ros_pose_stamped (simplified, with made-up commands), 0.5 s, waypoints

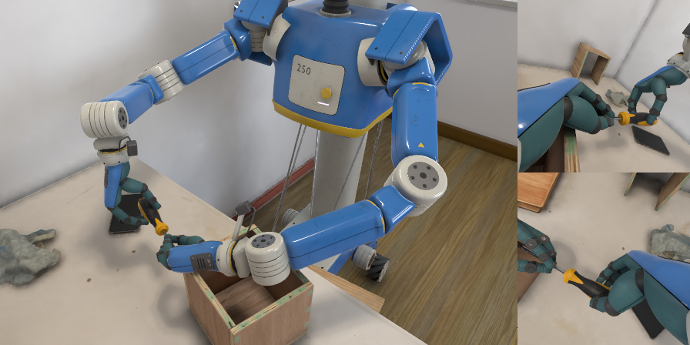R 643 -98 862, -47 43 -77, 76 -26 -60, 24, tips 15 25 124, 23 64 125, 5 65 125. L 668 6 860, -29 -88 -38, -95 31 -1, 0, tips 15 -41 124, 23 -50 125, 6 -52 125. Base. Camera 1004 483 1443, -64 -49 -59, -61 79 0
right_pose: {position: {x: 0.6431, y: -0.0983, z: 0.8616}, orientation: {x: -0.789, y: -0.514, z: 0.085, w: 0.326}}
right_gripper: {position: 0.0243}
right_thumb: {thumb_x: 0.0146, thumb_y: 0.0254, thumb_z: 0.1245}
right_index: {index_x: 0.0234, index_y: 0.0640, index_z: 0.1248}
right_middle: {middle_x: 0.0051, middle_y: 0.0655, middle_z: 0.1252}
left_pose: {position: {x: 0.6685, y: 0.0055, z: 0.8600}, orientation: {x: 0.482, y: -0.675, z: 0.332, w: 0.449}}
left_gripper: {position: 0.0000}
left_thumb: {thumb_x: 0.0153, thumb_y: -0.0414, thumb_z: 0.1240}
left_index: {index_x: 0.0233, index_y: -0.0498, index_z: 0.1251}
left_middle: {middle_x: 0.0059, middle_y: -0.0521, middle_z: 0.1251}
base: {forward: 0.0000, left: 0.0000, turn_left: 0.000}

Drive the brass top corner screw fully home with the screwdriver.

right_pose: {position: {x: 0.6421, y: -0.0974, z: 0.8600}, orientation: {x: -0.807, y: -0.577, z: -0.086, w: 0.096}}
right_gripper: {position: 0.0430}
right_thumb: {thumb_x: 0.0144, thumb_y: 0.0144, thumb_z: 0.1237}
right_index: {index_x: 0.0242, index_y: 0.0761, index_z: 0.1253}
right_middle: {middle_x: 0.0065, middle_y: 0.0766, middle_z: 0.1250}
left_pose: {position: {x: 0.6684, y: 0.0049, z: 0.8524}, orientation: {x: 0.480, y: -0.664, z: 0.337, w: 0.464}}
left_thumb: {thumb_x: 0.0161, thumb_y: -0.0466, thumb_z: 0.1219}
left_index: {index_x: 0.0224, index_y: -0.0483, index_z: 0.1246}
left_middle: {middle_x: 0.0057, middle_y: -0.0498, middle_z: 0.1239}
base: {forward: 0.0001, left: 0.0001, turn_left: 0.000}
